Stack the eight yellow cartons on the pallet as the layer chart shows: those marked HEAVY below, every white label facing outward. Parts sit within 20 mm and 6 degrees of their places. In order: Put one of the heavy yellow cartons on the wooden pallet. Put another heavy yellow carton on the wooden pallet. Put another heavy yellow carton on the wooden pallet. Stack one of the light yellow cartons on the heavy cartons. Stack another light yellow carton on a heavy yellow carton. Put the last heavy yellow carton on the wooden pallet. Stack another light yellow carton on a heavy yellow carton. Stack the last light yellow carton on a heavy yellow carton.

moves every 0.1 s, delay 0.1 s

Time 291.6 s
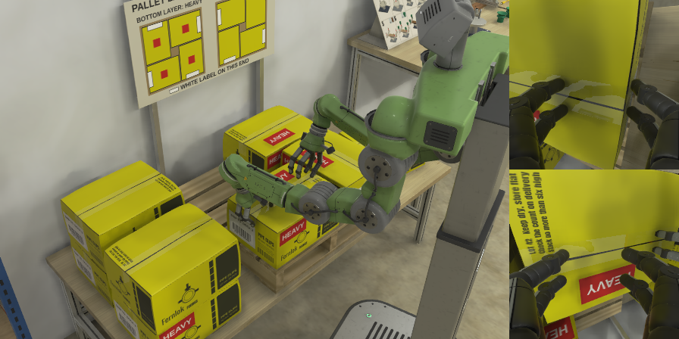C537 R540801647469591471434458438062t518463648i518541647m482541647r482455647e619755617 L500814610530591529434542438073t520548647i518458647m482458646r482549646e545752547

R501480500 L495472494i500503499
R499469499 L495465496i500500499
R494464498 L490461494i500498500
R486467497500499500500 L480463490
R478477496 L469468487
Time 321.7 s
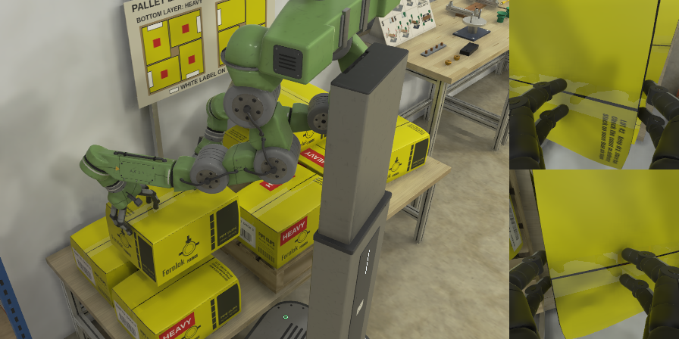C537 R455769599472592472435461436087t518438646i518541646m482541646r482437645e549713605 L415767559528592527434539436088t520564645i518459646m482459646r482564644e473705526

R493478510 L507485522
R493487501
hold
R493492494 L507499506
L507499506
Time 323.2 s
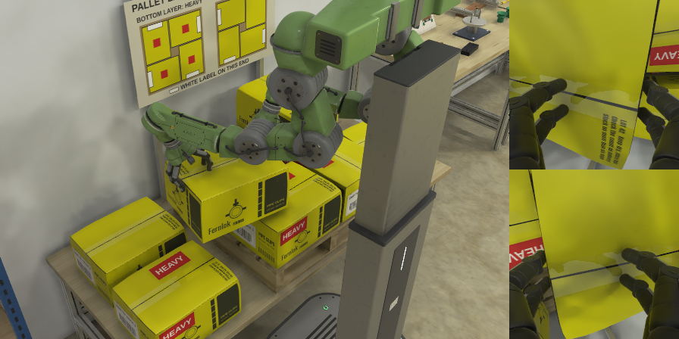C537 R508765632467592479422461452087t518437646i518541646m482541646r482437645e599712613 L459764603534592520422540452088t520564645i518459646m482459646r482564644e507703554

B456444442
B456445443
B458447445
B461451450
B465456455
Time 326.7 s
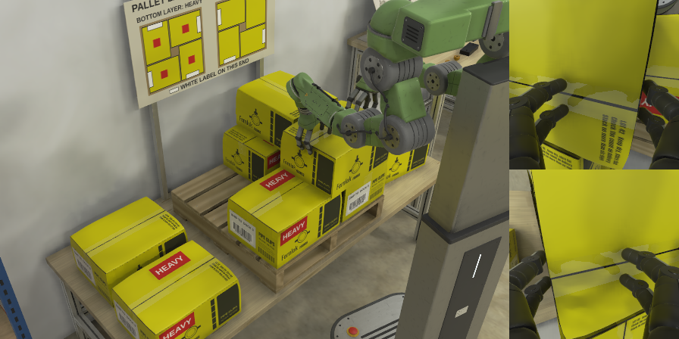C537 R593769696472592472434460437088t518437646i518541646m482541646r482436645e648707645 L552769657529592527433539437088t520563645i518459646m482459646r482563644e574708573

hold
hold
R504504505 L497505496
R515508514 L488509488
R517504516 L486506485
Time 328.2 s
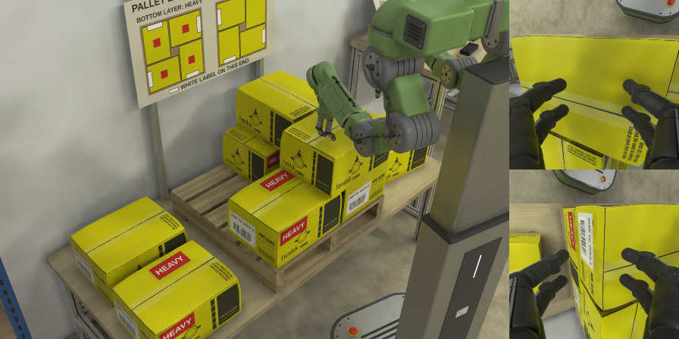C537 R625756704469591471434458438062t518463648i518541646m482541646r482456647e661702646 L573756653529591529434541437067t520542647i518459646m482459646r482545646e581709563

R550499502 L550499502
R545499501 L545499501
R538499501 L537499501
R523499500 L521500501
L508500500
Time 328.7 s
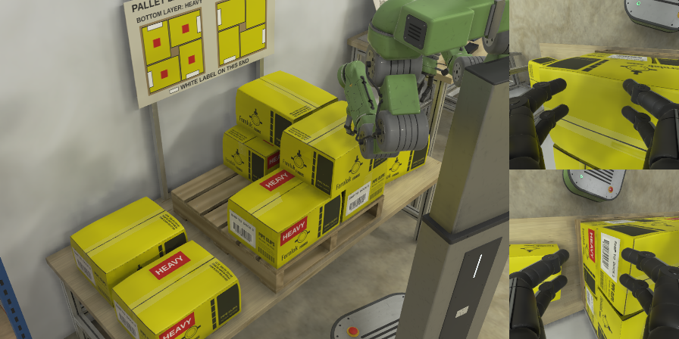C537 R646756705469590471434457438062t518463648i518541646m482541646r482456647e668701646 L593756655530591529434542437067t520542647i518459646m482459646r482545646e582709560

hold
hold
hold
hold
L499499498
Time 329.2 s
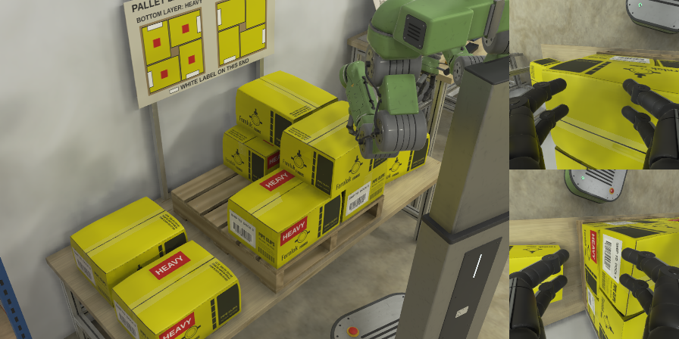C537 R646756705469591471434458438062t518463648i518541646m482541646r482456647e668701646 L593756655530591529434542438067t520542647i518459646m482459646r482545646e582709560

R499499498
L499500499
L499500499
hold
hold
B501501502
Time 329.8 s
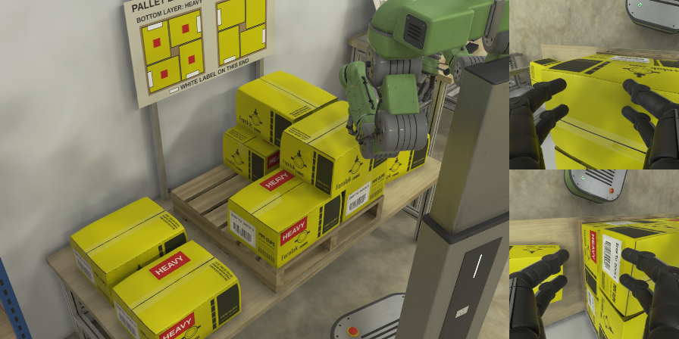C537 R646756705469591471434458438062t518463648i518541646m482541646r482456647e668701646 L593756655530591529434542438067t520542647i518459646m482459646r482545646e582709560

B505504508
B511510518
B517516528
B522521537
B527526545
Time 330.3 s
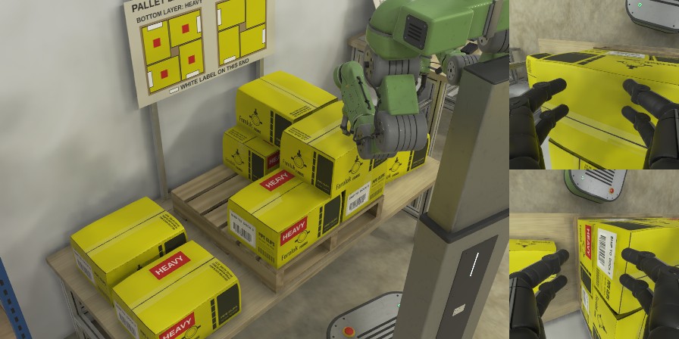C537 R632756708471591469438457434062t518463648i518541646m482541646r482456647e654701651 L582756654528591531438542434067t520542647i518459646m482459646r482545646e574709559

B532531554
B536536562
B539540568
L499499498500500500500 B541543573
B544546578
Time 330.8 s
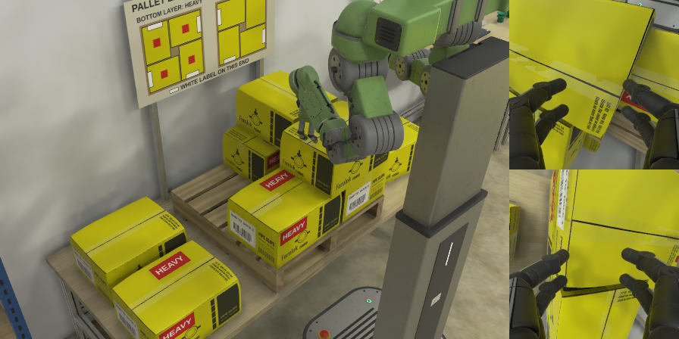C537 R577756710478591464454458422062t518463648i518541646m482541646r482456647e608701659 L539756648521591536453542422067t520542647i518459646m482459646r482545646e551709552

B546548582
B548550584
B548551586
B548551586
B548550584
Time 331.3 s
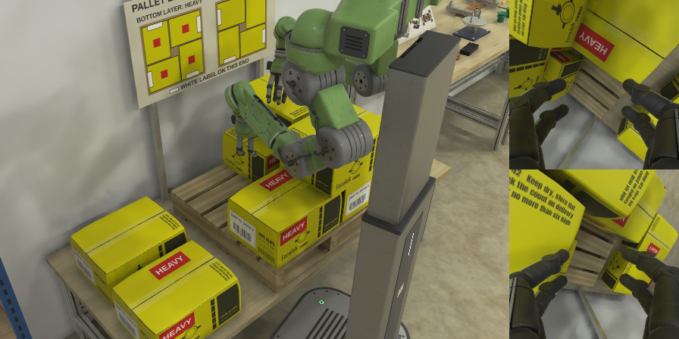C537 R502756694490591459479458412062t518463648i518541646m482541646r482456647e546701654 L484756623510591541478542412067t520542647i518459646m482459646r482545646e524709534

B547549582
B545547579
B542543575
B539540569
B536537563
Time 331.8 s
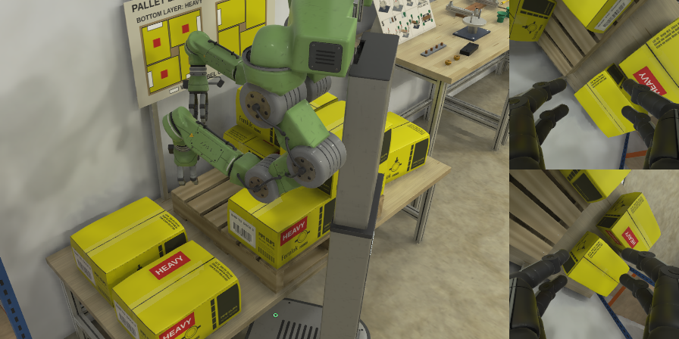C537 R438756657502591458504458409062t518463648i518541646m482541646r482456647e493701633 L441756584498591542504542409067t520542647i518459646m482459646r482545646e505709512

B533532556
B528527548
B523522539
B518517530
B512511521
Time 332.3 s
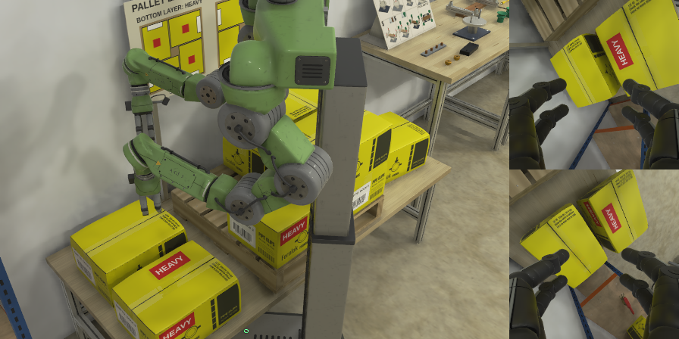C537 R404756626510591459520458412062t518463648i518541646m482541646r482456647e465701614 L420756555491591541520542412067t520542647i518459646m482459646r482545646e496709497

B506506511
hold
hold
hold
hold
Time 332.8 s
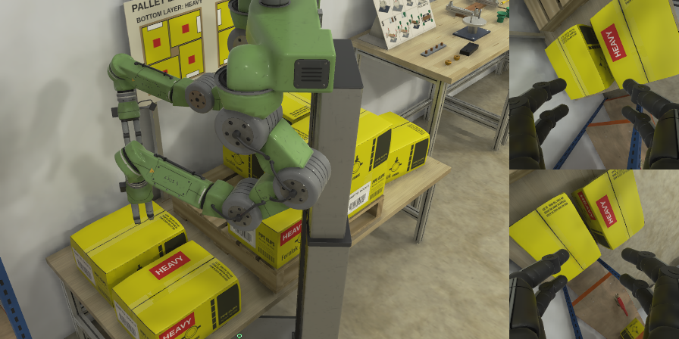C537 R400756621510591459523458412062t518463648i518541646m482541646r482456647e462701612 L418756550489591540523542412067t520542647i518459646m482459646r482545646e496709495

hold
hold
hold
hold
hold
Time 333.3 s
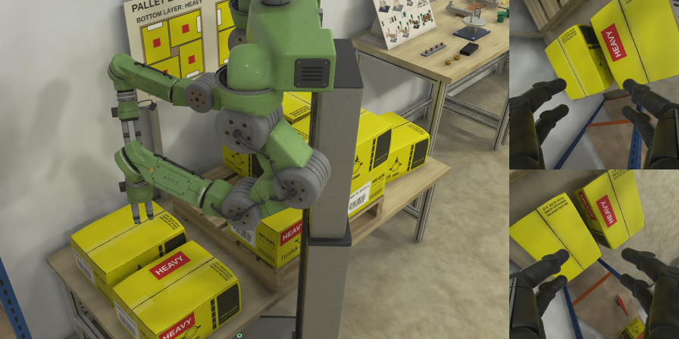C537 R400756621511591459523458412062t518463648i518541646m482541646r482456647e462701612 L418756550489591540523542412067t520542647i518459646m482459646r482545646e495709495

hold
R503508487499496500500 L512508494501496500500
R505518472498492499500e502506490 L522518487503492501500
R508526461497489499500e502509486 L531526481504489502500
R509527456496487499500 L534529479504487502500
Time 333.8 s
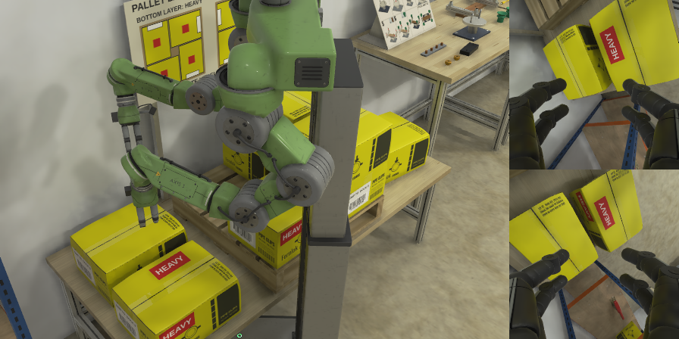C537 R401761614515590458529456415062t518463648i518541646m482541646r482456647e463703608 L423761547486590542529544415067t520542647i518459646m482459646r482545646e506711490

R510529454496486499500 L536531480504486502500
R510529454496487499500 L534530481504487502500
R512531454496487498500 L533531482504487502500
R512531454496487498500 L531530483504486502500
R513530455496487498500 L530530483503486503500
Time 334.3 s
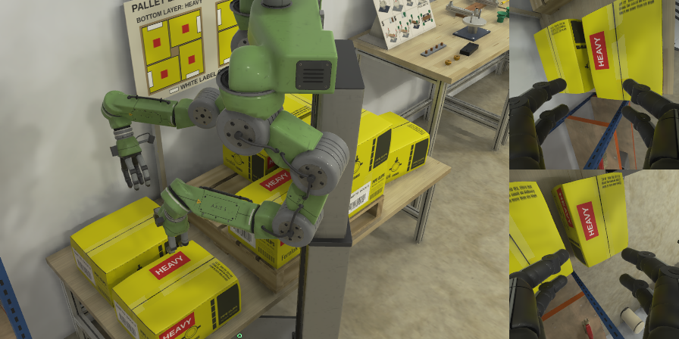C537 R407776590528586457546449428062t518463648i518541646m482541646r482456647e463711600 L440777538473586543546551427067t520542647i518459646m482459646r482545646e530711480

R514528456497488498500 L529529483503487503500
R514525460497489498500 L526526485503489503500
R512520467497491499500 L521521487502491502500
R507512481498494500500 L512512493501495501500
L504504498501498501500
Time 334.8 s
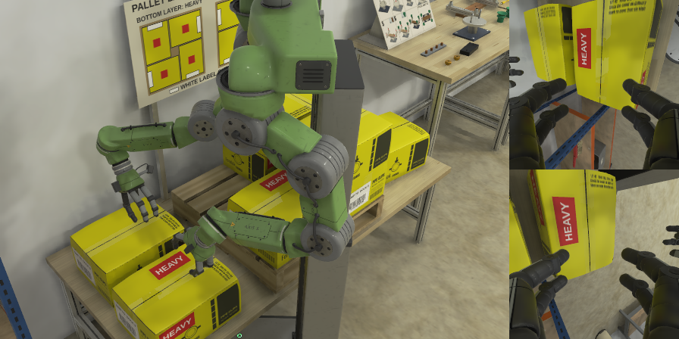C537 R414789570539583460557444441062t518463648i518541646m482541646r482456647e462715594 L453790530461583540557556440067t520542647i518459646m482459646r482545646e540710470

R500500500500500500500 Le507521495
hold
Le506521495
hold
hold
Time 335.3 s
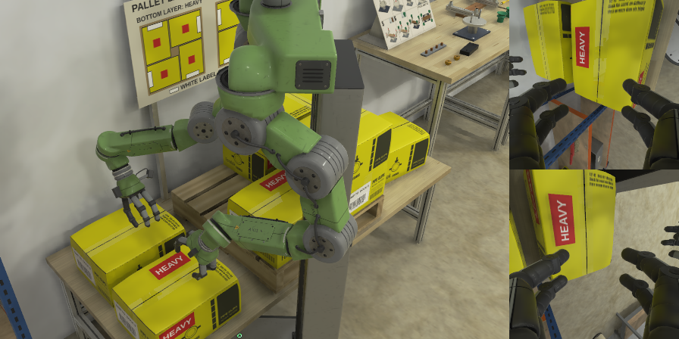C537 R414790570540582460558443441062t518463648i518541646m482541646r482456647e462715594 L453790530460582540558557441067t520542647i518459646m482459646r482545646e540710470

hold
R500499501 L501500500
Le506521495
hold
hold
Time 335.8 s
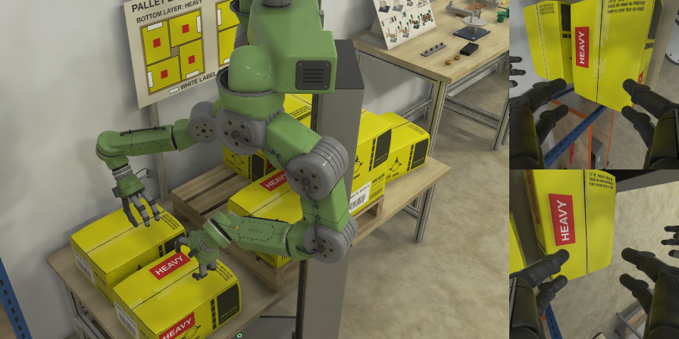C537 R413790570540583460558443441062t518463648i518541646m482541646r482456647e462715594 L453790530460582540558557441067t520542647i518459646m482459646r482545646e540710470

R501502500 L501501500e499503498
R501507500e500508500 L501507500e500510498
R501515500e500515500 L501515500e500518499
R500522500e500522500 L500522500e500523500
R500527500e500526500 L500527500e499526500
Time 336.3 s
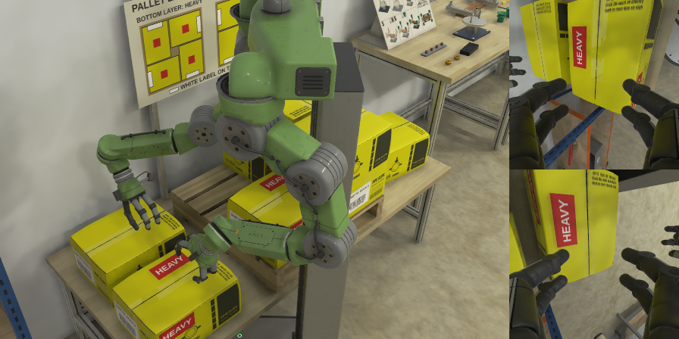C537 R413796570540583460558444441062t518463648i518541646m482541646r482456647e462721594 L453796530460582540558557441067t520542647i518459646m482459646r482545646e540716470

R500529500e500527500 L501529500e498527500
R501528500e500526500 L501529500e499526500
R501524500e500524500 L501525500e499524500
R501522501e501523500 L500522500e500523500
R501522501e501523500 L501521500e500523499
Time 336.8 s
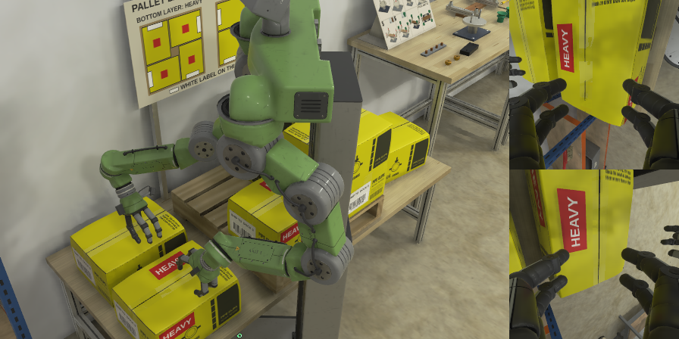C537 R413810570540582460558443441062t518463648i518541646m482541646r482456647e462734594 L453810530460582540558557441067t520542647i518459646m482459646r482545646e540729470

R501520500e501522500 L501519500e500522499
R500513500e502517500 L500512500e501517499
L500505500
L501501500
hold
